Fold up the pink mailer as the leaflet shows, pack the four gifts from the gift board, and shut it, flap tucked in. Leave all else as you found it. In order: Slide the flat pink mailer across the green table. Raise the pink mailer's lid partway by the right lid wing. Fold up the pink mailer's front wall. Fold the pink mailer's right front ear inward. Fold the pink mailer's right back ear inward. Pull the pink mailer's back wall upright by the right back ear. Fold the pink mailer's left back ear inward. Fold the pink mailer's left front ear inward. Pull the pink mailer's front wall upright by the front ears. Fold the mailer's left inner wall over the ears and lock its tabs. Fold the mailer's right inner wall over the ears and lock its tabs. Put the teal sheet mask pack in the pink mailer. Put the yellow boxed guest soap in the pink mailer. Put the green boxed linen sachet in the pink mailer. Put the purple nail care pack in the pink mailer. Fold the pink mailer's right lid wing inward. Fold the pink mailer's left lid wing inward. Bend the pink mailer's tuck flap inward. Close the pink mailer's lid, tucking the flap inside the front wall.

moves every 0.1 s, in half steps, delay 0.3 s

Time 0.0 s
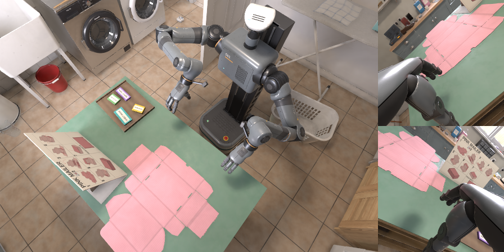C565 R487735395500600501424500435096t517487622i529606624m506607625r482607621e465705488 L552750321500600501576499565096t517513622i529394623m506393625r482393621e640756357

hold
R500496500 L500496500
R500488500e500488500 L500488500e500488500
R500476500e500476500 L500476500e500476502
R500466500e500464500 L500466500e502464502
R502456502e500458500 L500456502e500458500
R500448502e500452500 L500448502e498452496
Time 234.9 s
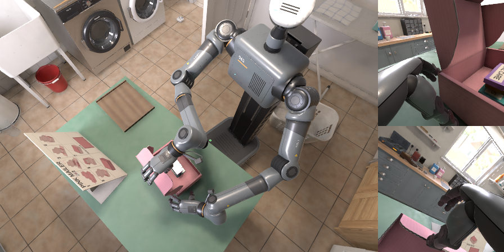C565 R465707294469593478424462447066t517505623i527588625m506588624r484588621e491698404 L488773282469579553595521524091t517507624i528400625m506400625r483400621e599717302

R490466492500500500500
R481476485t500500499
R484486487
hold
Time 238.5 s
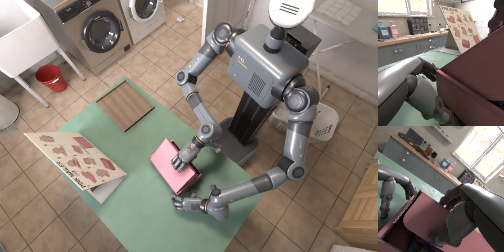C565 R490747313475595479426467441057t516509624i527583625m506582624r484583621e496721424 L490773283466579551593521530090t517507624i528400625m506400625r483400621e607718302

R521530517510500488500t501502500
R521524519513500482500i500499500m500497500e502504502
R521520517515500479500i500498500
R519518515515500481500t500497500i500504500m500502500r500505500
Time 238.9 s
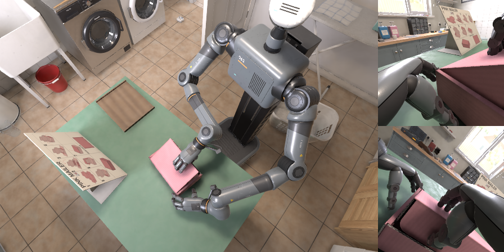C565 R494753316479596483425473440062t517507624i527585625m506587625r484583621e498723425 L490773283466579551593521530090t517507624i528400625m506400625r483400621e607718302

R514522512514500486500
R506520506508500490500m500503500
hold
R500504500
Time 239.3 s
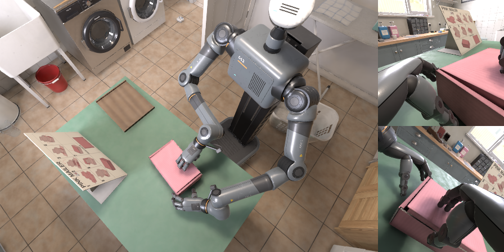C565 R498758320493600494423491437065t517506624i527587625m506589625r484587621e499724425 L490773283466579551593521530090t517507624i528400625m506400625r483400621e607718301

R500500500m500499500
R500502500
R502504500502500498500m500498500 L498500502
R502506500
hold
Rm500497501
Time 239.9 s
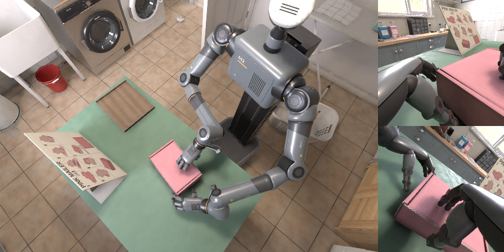C565 R498759320494600495422492438067t517506624i527588625m506589624r484588621e499724425 L490773283466579551593521530090t517507624i528400625m506400625r483400621e607718302

hold
R502504500t500498500i500502500m500499501r500502500 Lt500501500i500499500m500498500r500498500
R504488500t500492500i501508500m500506501r499508500 L502480494t500506498i501494498m500493500r499493500
R504464502t500487499i501513500m500513500r499513500 L506450486i500495499
R496442514t500484498i501512500m500518500r499515500 L515426477496504498500i500495499
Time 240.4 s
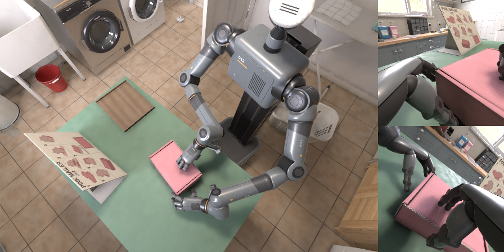C565 R498759320494600495422492438068t517505624i527589625m506590625r484589621e499724425 L490772284466579551593521530092t517508623i529399625m506399625r483399621e607718302

R485434535i501508499m500512499 L527418473490508498500
R472444555i501505499r499506500e473490539 L537428475480514497500
R460458567e472492557 L545450481474520495500
R454470574e476496569 L547468482472524493500
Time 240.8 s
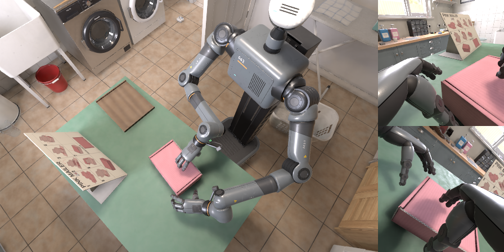C565 R498749323495600495422493437096t517489622i529603624m506606625r482604621e497723426 L493759279468581549594521527096t517513622i529394624m506393625r482393621e612712297

R452474576i500503499e480494573 L548478484472524493500
R454476574e484492571 L548482484472524495500
R458476569e488490566 L550484484472524495500
R466480559e492490556 L550484486472522493500
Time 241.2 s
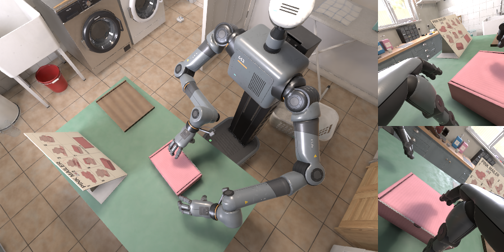C565 R488741338495600495422493437096t517487622i529605624m506607624r482607621e492722441 L504751274479591535598520507096t517513622i529395624m506393625r482393621e618705294

R471484545 L548484486470522493500
R481492527 L548484486470524493500
R492496510 L550484484472524493500
L548484484472522495500
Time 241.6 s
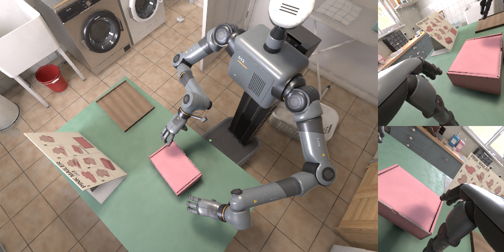C565 R481736351495600495423493437096t517487622i529606623m506607624r482607621e490720454 L515748270487598517598516486096t517513622i529395624m506393625r482393621e625698292

L546486487474522495500
L532488491482516495500
hold
hold
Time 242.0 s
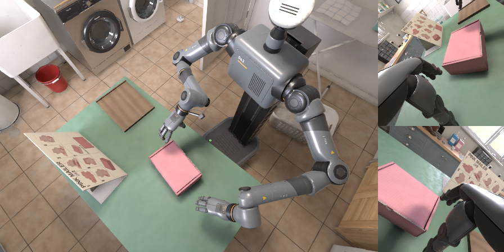C565 R480736353495600495423493437096t517487622i529606623m506607624r482607621e490720455 L526744266493600496594505465096t517513622i529395624m506393625r482393621e632692292

hold
hold
L502500502
L502500502
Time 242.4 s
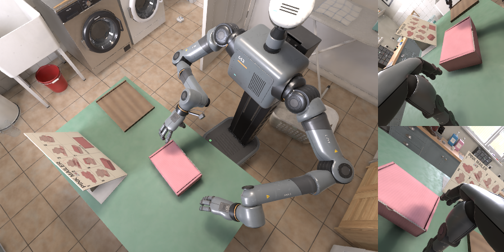C565 R480736353495600495423493437096t517487622i529606623m506607624r482607621e490720455 L527744266494600495593504464096t517513622i529395624m506393625r482393621e633691292

hold
hold
hold
hold
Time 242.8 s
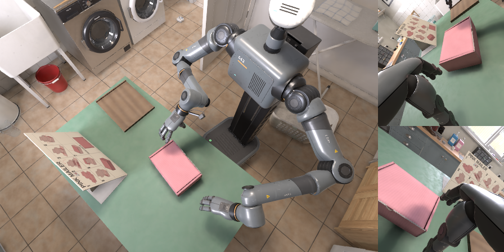C565 R480736353494600495423493437096t517487622i529606623m506607624r482607621e490720455 L527744266494600495593504464096t517513622i529395624m506393625r482393621e633691292

hold
hold
hold
hold
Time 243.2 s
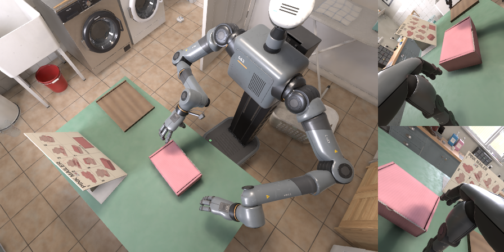C565 R480736353495600495423493437096t517487622i529606623m506607624r482607621e490720455 L527744266494600495593504464096t517513622i529395624m506393625r482393621e633691292

hold
hold
hold
hold
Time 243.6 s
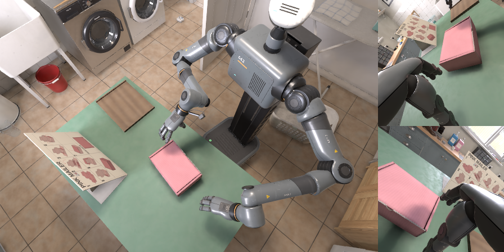C565 R480736353495600495423493437096t517487622i529606623m506607624r482607621e490720455 L527744266494600495593504464096t517513622i529395624m506393625r482393621e633691292

done
